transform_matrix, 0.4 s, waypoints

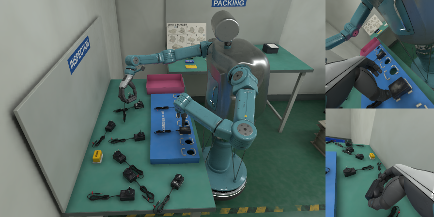R 638 4 151, -25 25 -93, 81 58 -6, 54, tips 15 11 124, 21 80 125, 4 80 125. L 364 204 118, -4 -6 -100, 1 100 -6, 56, tips 16 -11 124, 21 -82 125, 4 -82 125. Base. Camera 574 1118 838, -9 -82 -57, -99 12 0
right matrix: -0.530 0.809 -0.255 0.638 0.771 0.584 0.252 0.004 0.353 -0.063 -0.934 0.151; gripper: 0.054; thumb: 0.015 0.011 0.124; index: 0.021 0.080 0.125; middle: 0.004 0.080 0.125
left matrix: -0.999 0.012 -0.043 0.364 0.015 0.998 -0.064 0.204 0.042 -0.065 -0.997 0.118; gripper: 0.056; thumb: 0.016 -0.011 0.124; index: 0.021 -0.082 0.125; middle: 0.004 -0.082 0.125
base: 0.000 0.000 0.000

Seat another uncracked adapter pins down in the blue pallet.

right matrix: -0.197 0.886 -0.420 0.631 0.740 0.416 0.528 0.001 0.642 -0.207 -0.738 0.175; gripper: 0.039; thumb: 0.017 0.041 0.119; index: 0.020 0.061 0.122; middle: 0.004 0.068 0.123
left matrix: -0.970 -0.167 -0.175 0.421 -0.116 0.956 -0.270 0.171 0.213 -0.242 -0.947 0.157
